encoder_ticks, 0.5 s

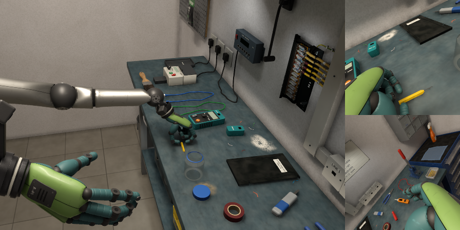R joints 61 62 -30 134 47 -88 135, 525 -249 393, 70 59 -40, 57 -80 -17, 96, tips 15 -12 123, 21 106 124, 4 106 125, -13 107 122, -28 104 102. L joints 62 23 -39 31 65 -50 -5, 778 294 3, -1 -31 -95, -100 2 0, 10, tips 17 -29 106, 18 -64 107, 6 -44 73, -10 -41 65, -21 -40 59. Camera 554 -650 784, 16 82 -55, 99 -17 3
2738,2758,1709,3576,2578,1041,3589,96,15,-12,123,21,106,124,4,106,125,-13,107,122,-28,104,102,2757,2305,1600,2403,2791,1479,1992,10,17,-29,106,18,-64,107,6,-44,73,-10,-41,65,-21,-40,59

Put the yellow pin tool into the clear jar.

2738,2757,1708,3575,2577,1042,3588,96,15,-12,123,21,106,124,4,106,125,-13,107,122,-28,104,102,2757,2294,1606,2375,2796,1491,1970,10,18,-30,106,18,-65,108,6,-44,74,-10,-40,66,-21,-39,59
